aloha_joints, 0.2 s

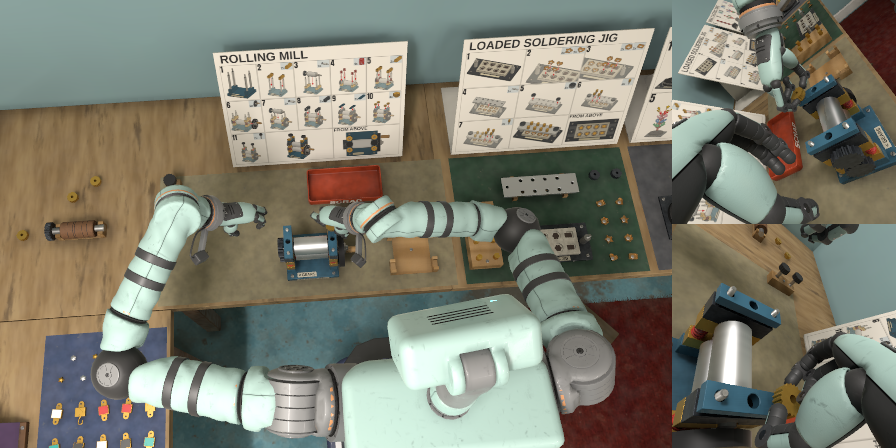R joints 75 13 -57 100 74 -94 64, 421 149 137, 0 0 -100, 58 82 0, 9, tips 14 27 88, 14 60 91, 5 37 60. L joints 25 85 -3 112 141 -89 -14, 413 323 213, 0 -1 -100, -34 94 -1, 34, tips 13 -16 105, 18 -63 105, 3 -63 106. Torso joints 227. Base. Camera 17 182 1364, 32 -3 -95, -9 -100 1
[0.435, 1.476, -0.048, 1.952, 2.456, -1.557, -0.248, 0.42, 0.013, -0.016, 0.105, 0.018, -0.063, 0.105, 0.003, -0.063, 0.106, 1.304, 0.235, -1.001, 1.740, 1.288, -1.632, 1.112, 0.11, 0.014, 0.027, 0.088, 0.014, 0.060, 0.091, 0.005, 0.037, 0.060, 0.227, 0.000, 0.000, 0.000]

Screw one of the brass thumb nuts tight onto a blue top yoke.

[0.436, 1.475, -0.049, 1.949, 2.456, -1.559, -0.249, 0.43, 0.013, -0.016, 0.105, 0.018, -0.063, 0.105, 0.003, -0.063, 0.106, 1.304, 0.233, -1.000, 1.736, 1.285, -1.628, 1.109, 0.27, 0.013, 0.015, 0.090, 0.013, 0.063, 0.092, 0.005, 0.037, 0.062, 0.227, 0.000, 0.000, 0.000]
